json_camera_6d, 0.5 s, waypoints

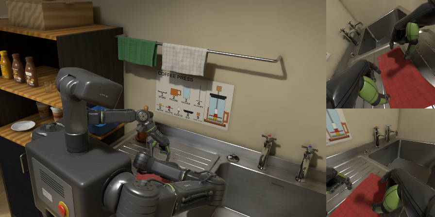R 28 288 1271, 2 45 89, 100 6 -5, 42, tips 15 8 125, 15 86 126, 6 43 74, -10 40 66, -21 39 59. L -17 241 1377, -7 95 31, -97 -14 20, 42, tips 15 -8 125, 15 -86 126, 6 -44 74, -10 -41 66, -22 -39 60. Base. Camera 832, 4 -92 -40
{"right": {"position": [0.028, 0.288, 1.271], "rotation": [0.076, -0.892, 0.446, 0.997, 0.060, -0.050], "gripper": 0.042, "thumb": [0.015, 0.008, 0.125], "index": [0.015, 0.086, 0.126], "middle": [0.006, 0.043, 0.074], "ring": [-0.010, 0.040, 0.066], "little": [-0.021, 0.039, 0.059]}, "left": {"position": [-0.017, 0.241, 1.377], "rotation": [-0.227, 0.283, -0.932, -0.971, -0.138, 0.195], "gripper": 0.042, "thumb": [0.015, -0.008, 0.125], "index": [0.015, -0.086, 0.126], "middle": [0.006, -0.044, 0.074], "ring": [-0.010, -0.041, 0.066], "little": [-0.022, -0.039, 0.060]}, "base": [0.000, 0.000, 0.000]}

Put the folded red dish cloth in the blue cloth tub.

{"right": {"position": [-0.005, 0.309, 1.293], "rotation": [0.244, -0.874, 0.421, 0.956, 0.145, -0.253], "gripper": 0.042, "thumb": [0.015, 0.007, 0.125], "index": [0.015, 0.086, 0.126], "middle": [0.006, 0.043, 0.074], "ring": [-0.010, 0.040, 0.066], "little": [-0.021, 0.039, 0.060]}, "left": {"position": [0.024, 0.274, 1.373], "rotation": [-0.288, 0.268, -0.919, -0.955, -0.151, 0.255], "gripper": 0.042, "thumb": [0.015, -0.008, 0.125], "index": [0.015, -0.086, 0.126], "middle": [0.006, -0.044, 0.074], "ring": [-0.010, -0.041, 0.066], "little": [-0.022, -0.039, 0.060]}, "base": [0.000, 0.000, 0.000]}
